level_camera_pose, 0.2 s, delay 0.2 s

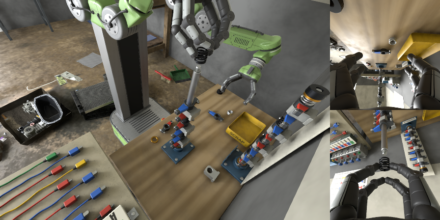R 88 133 283, 25 74 -62, 93 0 38, 19, tips 19 -18 146, 18 17 146, -18 6 143, -18 -6 142. L 354 472 522, -47 74 -48, 71 0 -71, 101, tips 18 58 147, 18 -59 146, -18 -59 147, -18 58 147. Base. Camera 1285, 4 75 66, 100 -5 0
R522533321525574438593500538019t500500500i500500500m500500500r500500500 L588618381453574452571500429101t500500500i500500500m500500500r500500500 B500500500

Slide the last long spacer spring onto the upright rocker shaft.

R522537321525574438593500537005t500513495i500480493m500492497r500507497 L588618381453574452571500429102t500501500i500499500m500501500r500501500
